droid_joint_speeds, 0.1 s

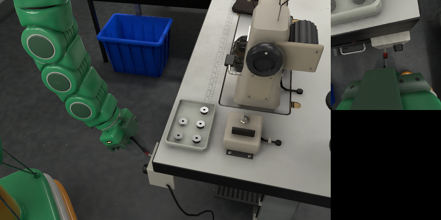R joints -74 15 -2 35 23 -12 9, 271 501 692, 35 36 -86, 71 -71 0, 12. Camera 742 365 1360, -62 28 -73, 48 87 -7

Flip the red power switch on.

[0.00, 0.00, 0.00, 0.00, 0.00, 0.00, 0.00, 0.92]
